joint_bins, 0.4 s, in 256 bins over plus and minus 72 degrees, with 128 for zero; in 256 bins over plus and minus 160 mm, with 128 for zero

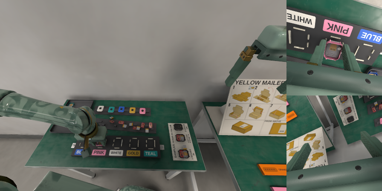R joints 129 48 -95 111 -107 124 -159, 410 -212 400, 0 0 -100, 0 100 0, 110. L joints 86 65 -120 136 79 -79 114, 284 263 48, -2 0 -100, -22 98 0, 36. Torso joints 328. Base. Camera 147 18 583, 66 15 -74, 22 -98 0

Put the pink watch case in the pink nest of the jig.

128 128 128 128 128 128 128 255 125 127 127 126 124 130 126 70 128 128 128 128
